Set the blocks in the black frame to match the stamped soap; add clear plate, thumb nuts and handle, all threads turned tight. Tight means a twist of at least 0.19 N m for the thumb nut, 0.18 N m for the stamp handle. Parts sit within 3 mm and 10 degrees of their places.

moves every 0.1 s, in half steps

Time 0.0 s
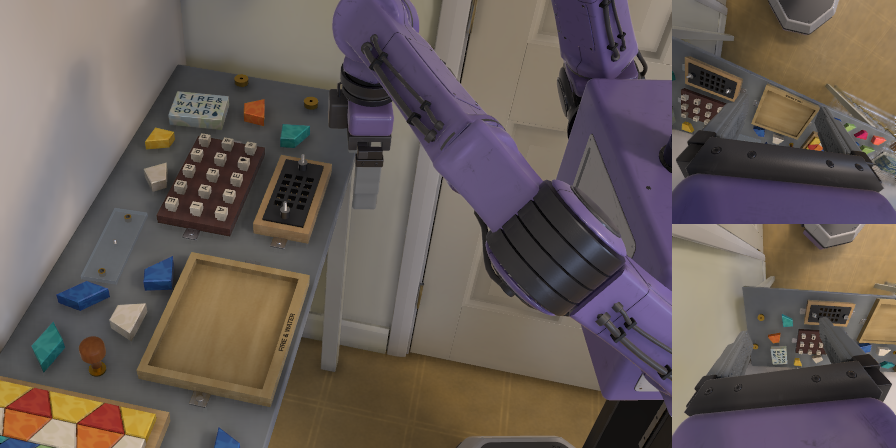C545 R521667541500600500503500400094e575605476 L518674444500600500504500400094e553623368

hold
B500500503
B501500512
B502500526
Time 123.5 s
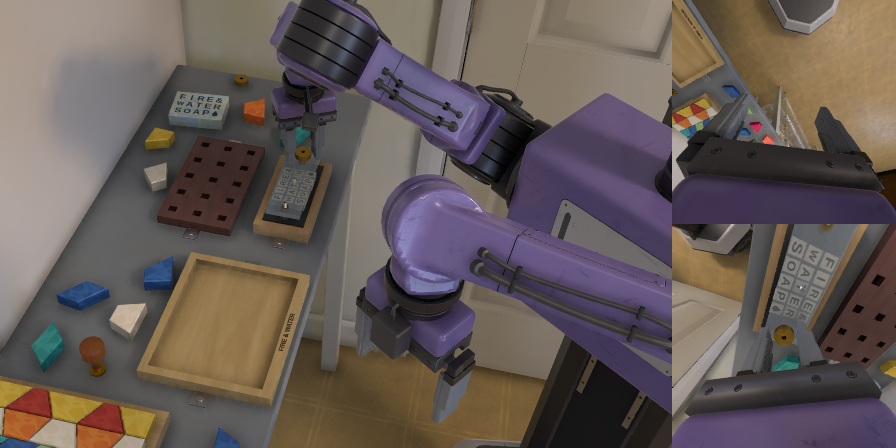C545 R498728515500600500408500460036e505626446 L527674369500600500568500427094e604623334

R500498500500360500500e505490506
R500498500500360500500
R500500500500360500500e508486512
R500500500500360500500
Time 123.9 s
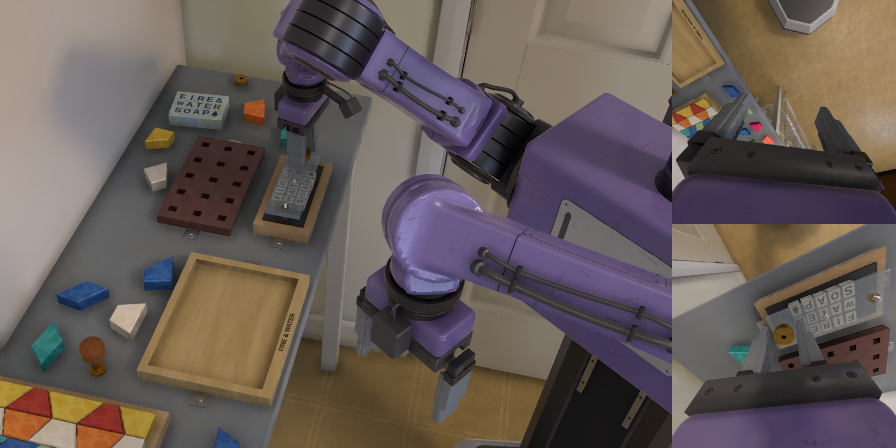C545 R498728516500600500469500405036e507623448 L527674369500600500568500427094e604623334

R502500499500360500500e511486512
R502500499500362500500
R502500499500362500500e514484515
R500500500500360500500
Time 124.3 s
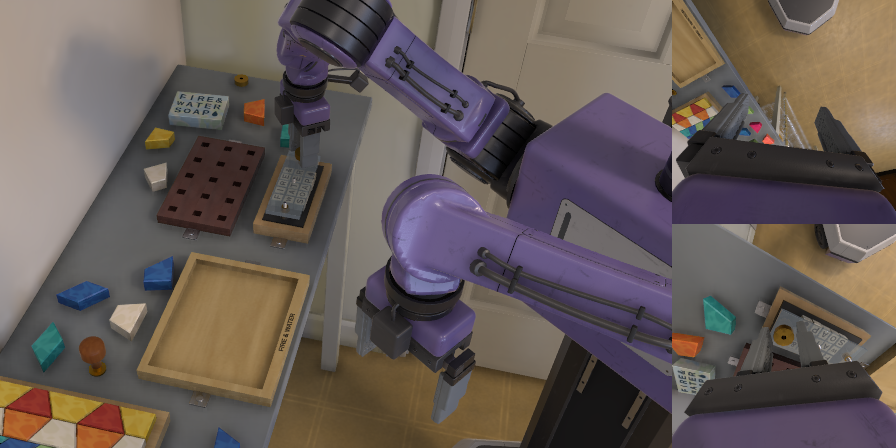C545 R499728515500600500550500414036e509620451 L527674369500600500568500427094e604623334

R500500500500360500500e517480521
R500500500500364500500
R500500500500398500500
R500500500500444500500
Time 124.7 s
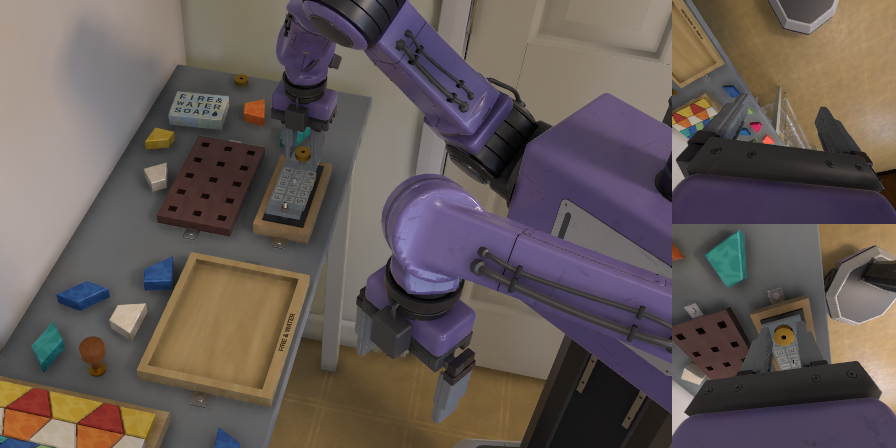C545 R498728515500600500597500476036e512617455 L527674369500600500568500427094e604623334

hold
hold
hold
R500498500500500500485
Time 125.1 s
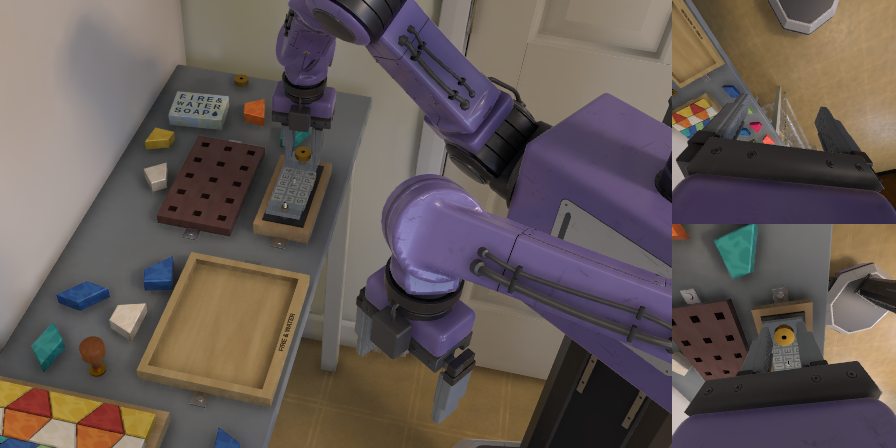C545 R498728515500600500599500484036e513616456 L527674369500600500568500427094e604623334

hold
hold
hold
R500500500500516500500e494506492
R502500499500558500500
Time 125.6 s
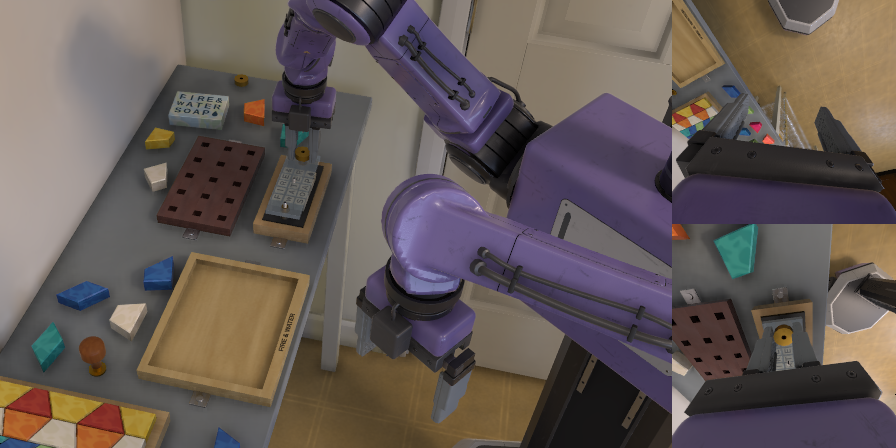C545 R498728515500600500598500482026e513616455 L527674369500600500568500427094e604623334

R502500499500598500500e482520478
R502500499500622500500
R500500500500628500500
R500500500502628499500e483520479
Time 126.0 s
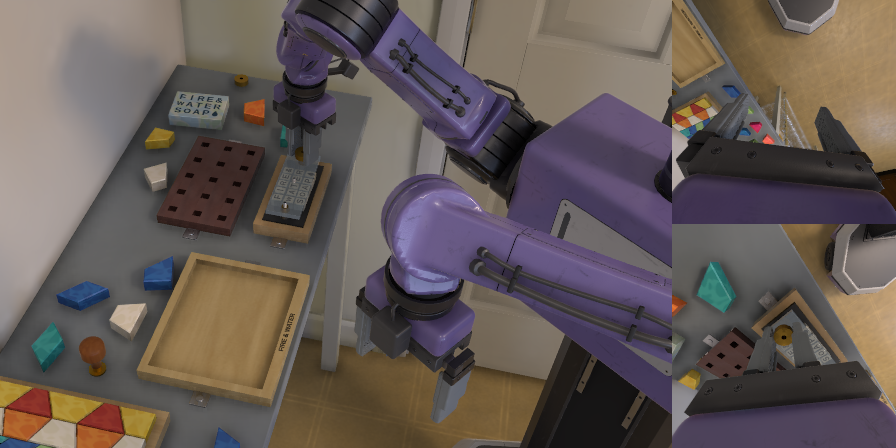C545 R498728515500600499568500426026e510619452 L527674369500600500568500427094e604623334

R500500500502628499500
R500500500502630499500e485522479
R500500500500630500500
R500500500500630500500e487520484
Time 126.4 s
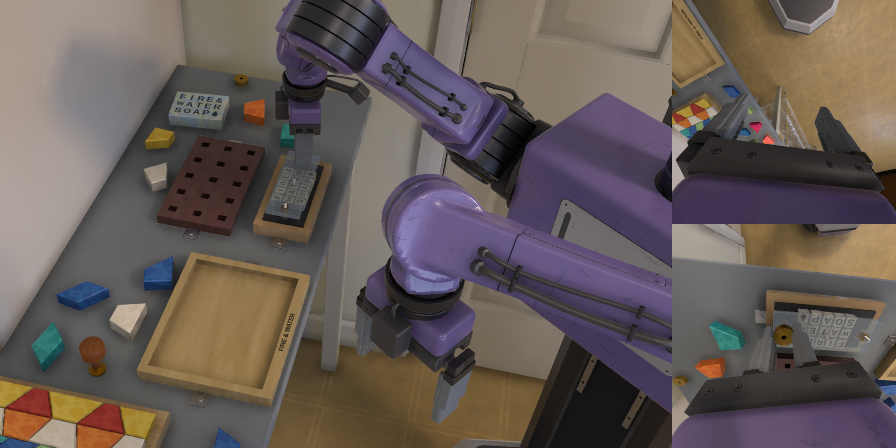C545 R498728515500600500496500400026e507623449 L527674369500600500568500427094e604623334

R500500500500630500500
R502500499500630500500e488516486
R502500499500630500500
R502500499500628500500e492514488
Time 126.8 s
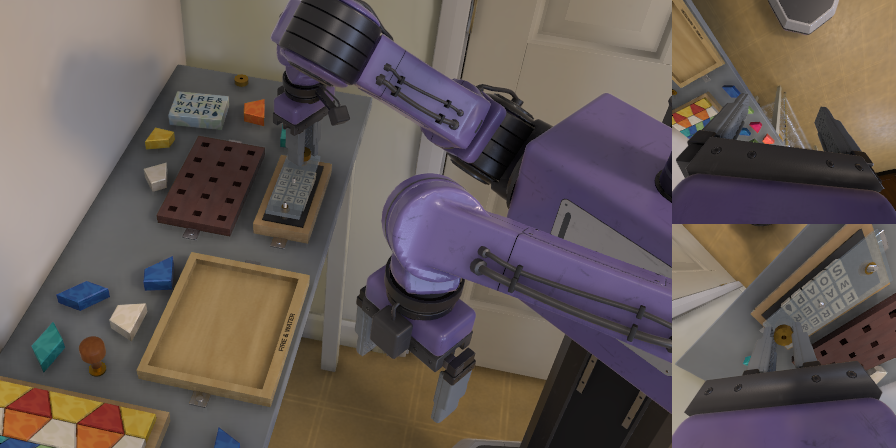C545 R498728515500600500427500432026e505625447 L527674369500600500568500427094e604623335

R502500499500628500500
R502500499500630500500e493514490
R500500500500630500500
R500500500500630500500e492512493
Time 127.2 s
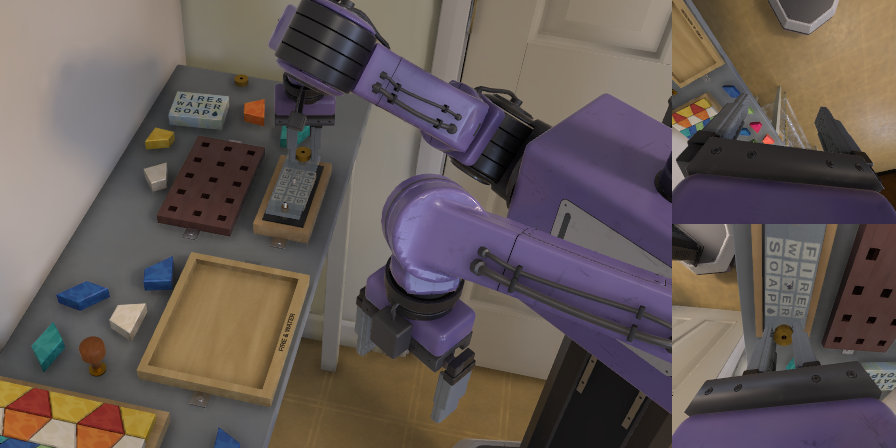C545 R498728515500600500400500504026e504627445 L527674369500600500568500427094e604623335

R500500500500630500500
R500500500500630500500e494510492
R500500500500630500500
R500500500500630500500e495510494
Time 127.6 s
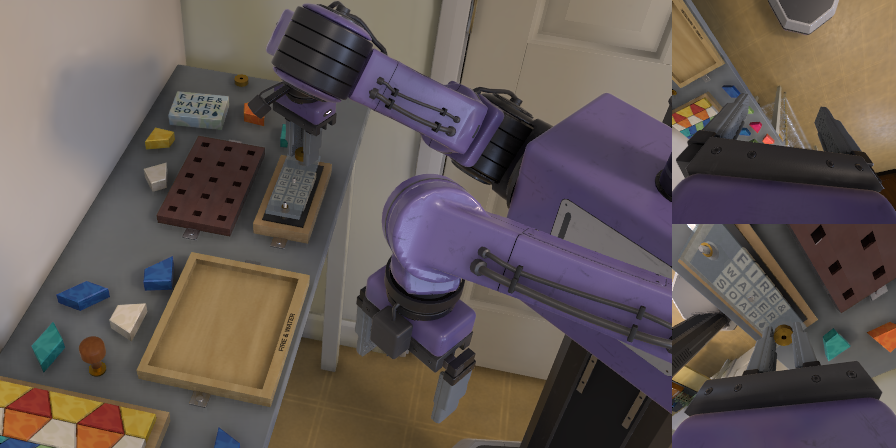C545 R498728516500600500432500573026e504629444 L527674369500600500568500427094e604623334

R500500500500630500500
R500500500500630500500e496508496
R500500500500630500500
R500500500500630500500e496508496
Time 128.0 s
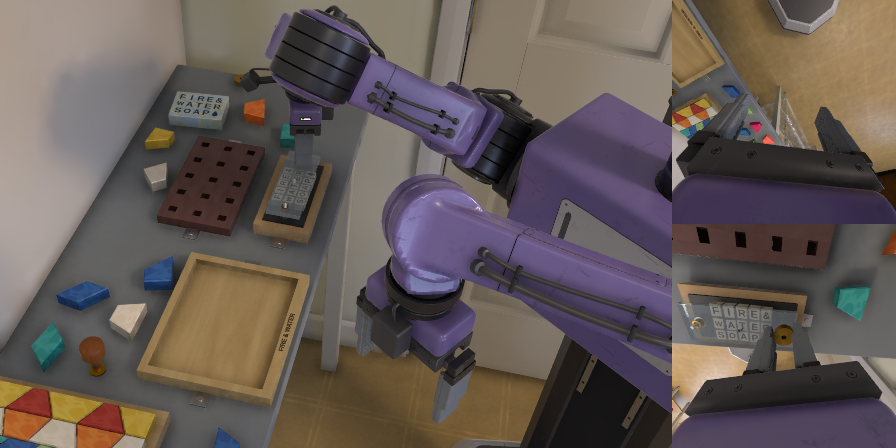C545 R498728516500600500504500600026e503630444 L527674369500600500568500427094e604623334

R500500500500630500500
R500500500500628500500e496508497
R500500500500612500500
R500500500500574500500
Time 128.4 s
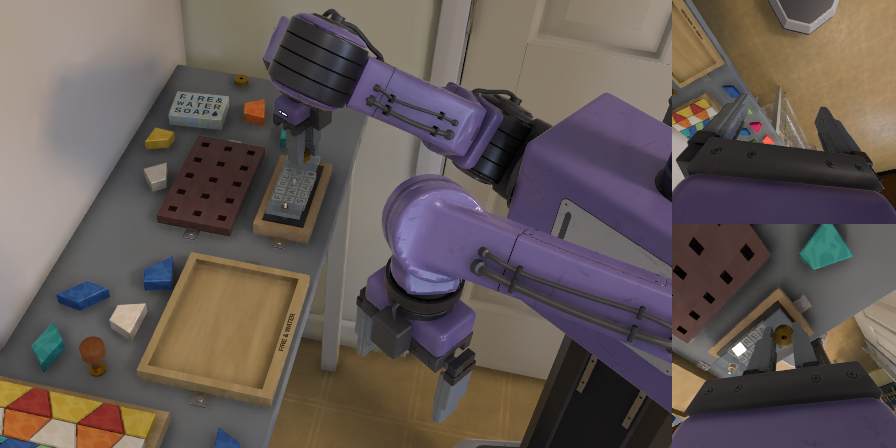C545 R498728516500600500572500570026e503631443 L527674369500600500568500427094e604623334

hold
hold
hold
R500500500500500500510
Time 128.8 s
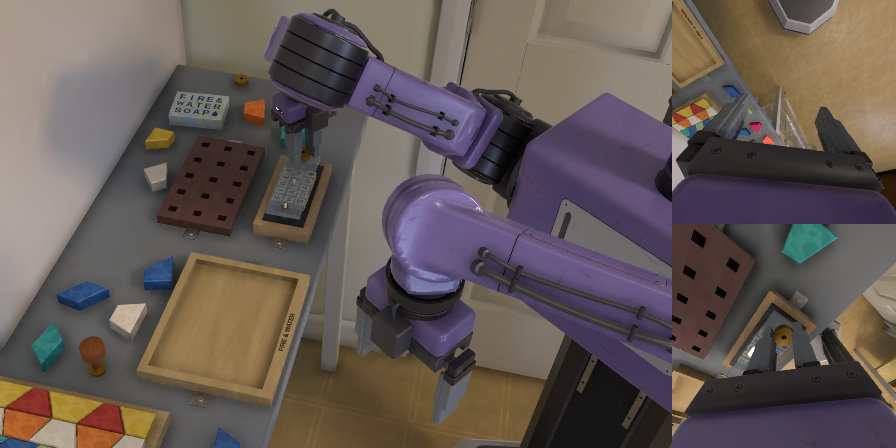C545 R498728516500600500581500558026e503631443 L527674369500600500568500427094e604623334

hold
hold
hold
R502498499500496500500
R502498499500462500500e500502500
